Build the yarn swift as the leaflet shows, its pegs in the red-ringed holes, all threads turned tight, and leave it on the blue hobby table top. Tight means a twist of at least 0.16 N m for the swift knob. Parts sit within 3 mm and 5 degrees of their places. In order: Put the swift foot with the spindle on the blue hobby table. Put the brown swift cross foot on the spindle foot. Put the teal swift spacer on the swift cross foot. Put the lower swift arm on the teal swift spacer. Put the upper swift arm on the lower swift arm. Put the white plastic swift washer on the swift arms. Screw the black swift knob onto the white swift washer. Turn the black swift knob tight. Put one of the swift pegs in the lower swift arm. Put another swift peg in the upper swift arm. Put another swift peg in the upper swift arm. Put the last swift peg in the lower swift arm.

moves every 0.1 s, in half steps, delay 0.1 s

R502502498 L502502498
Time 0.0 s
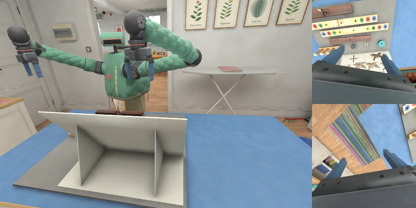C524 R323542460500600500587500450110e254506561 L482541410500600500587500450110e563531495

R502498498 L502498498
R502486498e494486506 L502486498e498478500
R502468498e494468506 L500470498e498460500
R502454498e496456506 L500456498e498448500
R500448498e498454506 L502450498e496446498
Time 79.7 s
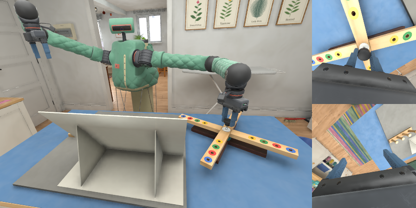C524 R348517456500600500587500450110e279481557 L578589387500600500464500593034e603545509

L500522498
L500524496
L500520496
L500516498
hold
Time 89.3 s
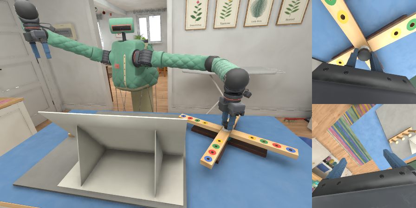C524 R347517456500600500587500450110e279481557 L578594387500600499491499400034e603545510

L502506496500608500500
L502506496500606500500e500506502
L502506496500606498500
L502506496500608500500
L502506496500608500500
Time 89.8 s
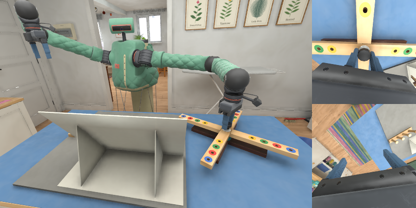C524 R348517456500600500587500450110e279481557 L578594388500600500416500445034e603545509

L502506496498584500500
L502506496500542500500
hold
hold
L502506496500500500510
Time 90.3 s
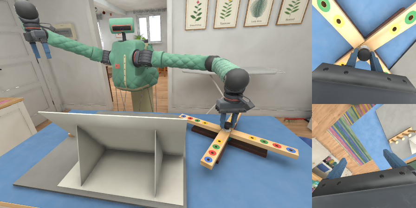C524 R348517456500600500587500450110e279481557 L578594388500600500400500501034e603544509

hold
hold
hold
L498502498500492500500
L498502498500454500500e500508502
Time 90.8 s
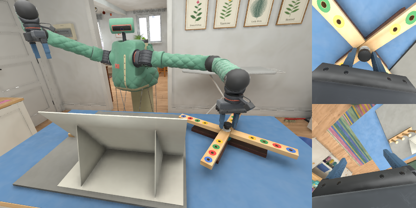C524 R348517455500600500587500450110e279481557 L578594387500600500400500501044e603544509

L500504498500414500500
L502504496500396502500
L502506496500392500500
L500504496500390500500e500506502
L500502498500390500500
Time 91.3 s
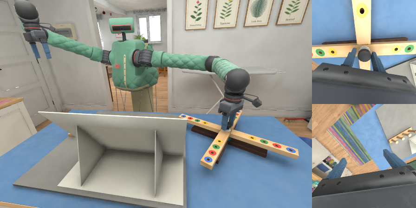C524 R348517456500600500587500450110e279481557 L578594387500600500432500427044e603545509

L500502498500394500500
L500506498502392500500
L500506498502390500500e500504502
L502504496500392500500
L502502496500392500500
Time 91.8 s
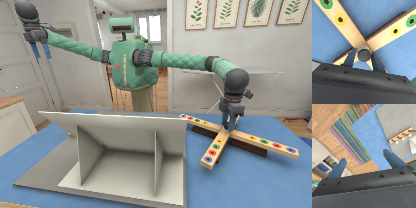C524 R348517456500600500587500450110e279481557 L578594387500600500525500403044e603545509

L500504498500394500500
L500504498500390500500e500504500
L500504498500392502500
L500504496500394502500
L502506498502390500500e500504502
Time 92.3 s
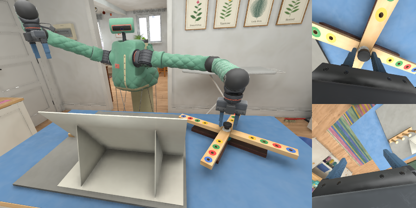C524 R348517456500600500587500450110e279481557 L578594387500600499595500469044e603545510

L500504498502392500500
L500504496500390500500
L500504496500394500500
L500504498500390500500e500504500
L500504498500392502500
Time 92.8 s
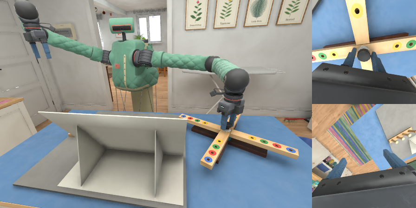C524 R348517456500600500587500450110e279481557 L578594387500600500583500556044e603545509

L502504498500392502500
L502504498502392500500e500504502
L500504498502394500500
L500504496500394500500
L502506498500398500500
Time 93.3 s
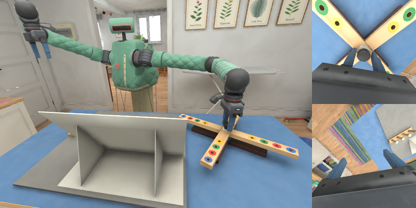C524 R348517456500600500587500450110e279481557 L578594387500600500487500599044e603546509

L500504498500438500500
L500502496500478500500
L500504496
hold
L500504498500500500460
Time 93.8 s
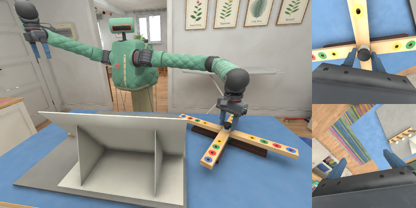C524 R348517456500600500587500450110e279481557 L578594387500600500451500587044e603545509

L500504498500500500460
L500504498500500500460
L502504498500500500461
L502504498500508500500
L500504498500546500500e500506500
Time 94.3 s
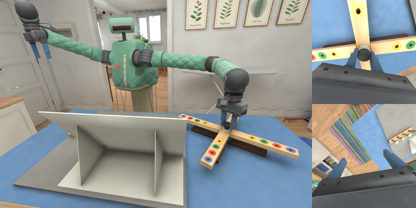C524 R348517456500600500587500450110e279481557 L578594387500600499451500587034e603545510

L500504498500584500500
L500504498500602500500
L500504498500610500500e500502500
L500504498500610500500
L500504498500608500500
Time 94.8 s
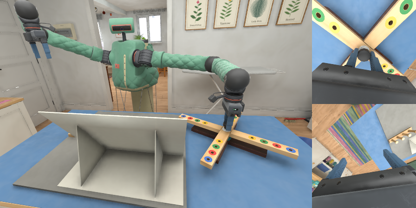C524 R348517456500600500587500450110e279481557 L578594387499600499531501595034e603546510

L500504498500608500500e500502500
L500504498500606498500
L500504498500608498500
L500504498500610500500e500502500
L502504498500608500500
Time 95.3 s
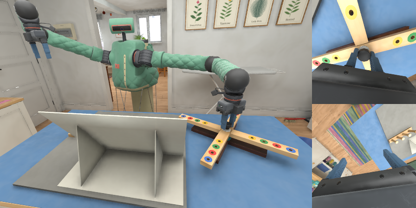C524 R348517456500600500587500450110e279481557 L578594387500600499597500525034e603545510

L502504498500608500500
L502504498500606500500
L502504498500608498500e500506502
L500506498500610498500
L500504496502608498500
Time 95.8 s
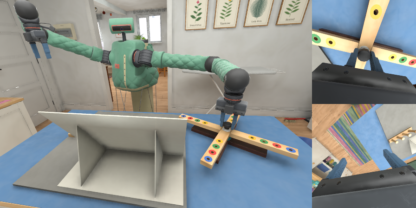C524 R348517456500600500587500450110e279481557 L578594387499600499574500432034e603546510

L502504498500610500500
L502504498500608500500e500504500
L502504498500608500500
L502506496500608500500
L502504496500610500500
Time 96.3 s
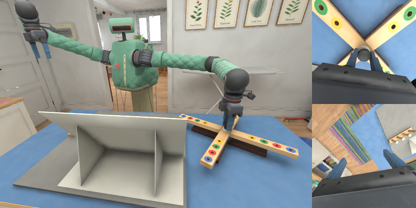C524 R348517456500600500587500450110e279481557 L578594387500600500482500402034e603545509

L502504496500608500500e500504502
L502506496500606500500
L502504496500610500500
L502504498500608500500
L502504498500602500500e502506506
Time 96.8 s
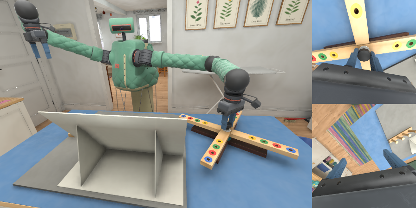C524 R348517456500600500587500450110e279481557 L578594387500600500404500473034e603545509

L502504496500564500500
L500504496500524500500
L500504498500504500500
hold
L502504498500500500510
hold
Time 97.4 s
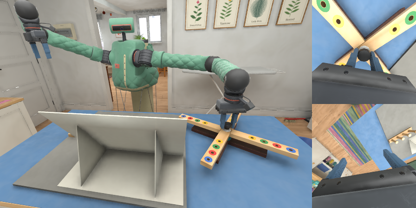C524 R348517455500600500587500450110e279481557 L578594387500600500400500501034e603545509

hold
hold
L500504496500492500500
L500504496500456500500
L500504496500416500500
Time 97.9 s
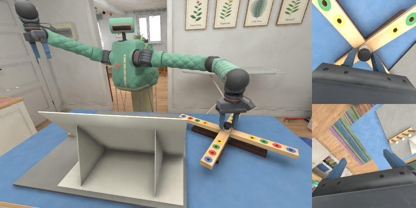C524 R348517456500600500587500450110e279481557 L578594387500600500400500495044e603545510

L500504498500394500500
L500504498500392500500e500506500
L500504498500390502500
L500504496500390502500
L500506498502394500500
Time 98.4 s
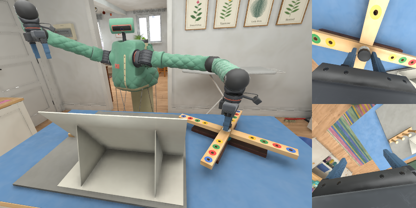C524 R348517456500600500587500450110e279481557 L578594388500600499447499415044e603546510

L500504496502390500500e498504498
L500504496500392500500
L500504498500394500500
L502504498502390500500
L502504498502392500500e500504502
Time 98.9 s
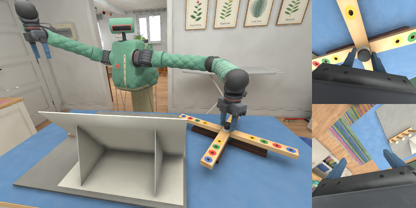C524 R348517456500600500587500450110e279481557 L578595388500600500543500410044e603545510

L500504498500390500500
L500504496500390500500
L500504496500392500500
L500504498500392500500e500504500
L500504498500394502500
